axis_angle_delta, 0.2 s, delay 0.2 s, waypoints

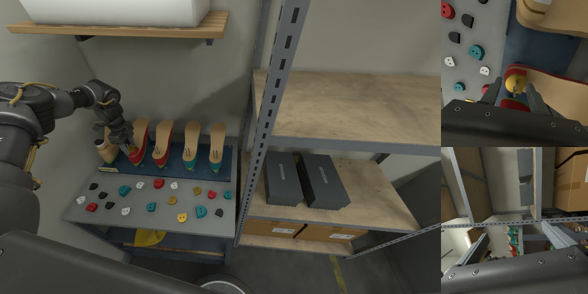R 75 -215 -26, 99 9 10, 11 -11 -99, 110. L 561 566 161, 0 0 -100, 99 13 0, 52. Base. Camera 128 19 747, 67 16 -73, 23 -97 0

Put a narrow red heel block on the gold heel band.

right position: 0.0 0.0 0.0; rotation: -0.01 -0.01 -1.00 0.5
left position: -1.2 0.7 5.0; rotation: -0.22 -0.98 0.03 0.1
